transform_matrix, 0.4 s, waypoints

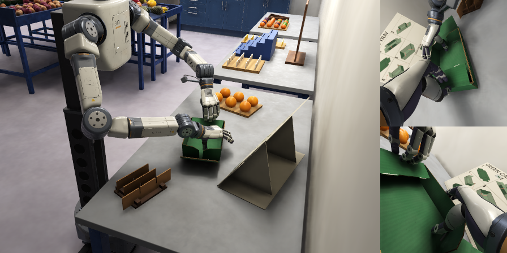R 587 -135 885, 27 23 -93, 70 61 36, 96, tips 15 -7 124, 21 107 124, 4 107 125, -12 107 122, -28 104 102. L 512 22 925, 7 -1 -100, -38 92 -3, 15, tips 19 -28 122, 21 -56 124, 4 -61 124, -13 -58 122, -28 -60 109. Base. Camera 701 -1262 1624, -17 85 -50, 97 22 4
right matrix: -0.654 0.705 0.274 0.587 0.756 0.614 0.228 -0.135 -0.008 0.356 -0.935 0.885; gripper: 0.096; thumb: 0.015 -0.007 0.124; index: 0.021 0.107 0.124; middle: 0.004 0.107 0.125; ring: -0.012 0.107 0.122; little: -0.028 0.104 0.102
left matrix: -0.921 -0.383 0.070 0.512 -0.385 0.923 -0.008 0.022 -0.062 -0.035 -0.997 0.925; gripper: 0.015; thumb: 0.019 -0.028 0.122; index: 0.021 -0.056 0.124; middle: 0.004 -0.061 0.124; ring: -0.013 -0.058 0.122; little: -0.028 -0.060 0.109
base: 0.000 0.000 0.000

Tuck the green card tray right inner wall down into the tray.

right matrix: -0.655 0.705 0.273 0.586 0.756 0.611 0.237 -0.134 0.000 0.361 -0.932 0.876; thumb: 0.020 -0.008 0.124; index: 0.022 0.105 0.125; middle: 0.004 0.107 0.126; ring: -0.013 0.106 0.122; little: -0.028 0.105 0.102
left matrix: -0.994 -0.110 0.007 0.521 -0.110 0.993 -0.036 0.020 -0.003 -0.037 -0.999 0.911; gripper: 0.037; thumb: 0.015 -0.019 0.125; index: 0.021 -0.074 0.126; middle: 0.004 -0.075 0.126; ring: -0.013 -0.075 0.122; little: -0.027 -0.077 0.109
base: 0.000 0.000 0.001
